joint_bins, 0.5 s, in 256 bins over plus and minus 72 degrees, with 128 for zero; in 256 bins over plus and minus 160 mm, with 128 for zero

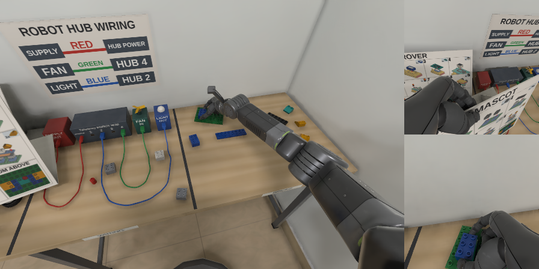R joints 59 21 -56 54 46 -35 62, 715 -122 23, 22 59 -78, 94 -35 0, 29, tips 18 18 124, 18 78 125, 7 45 63, -10 43 56, -22 42 51. L joints 106 72 -68 43 104 -102 6, 438 579 352, -13 -64 -76, -94 -16 29, 0, tips 16 -41 124, 21 -53 126, 5 -51 124, -12 -48 121, -28 -50 110. Torso joints 282. Base. Head -9 45. Camera 97 -10 571, 66 -11 -74, -16 -99 1

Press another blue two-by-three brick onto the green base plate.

130 134 129 140 138 121 119 110 126 121 128 125 135 128 128 126 135 128 127 133 128 127 132 128 128 128 128 128 128 128 0 128 128 128 128 128 128 128 128 128 128 128 128 128 128 128 128 128 128 128 128 128
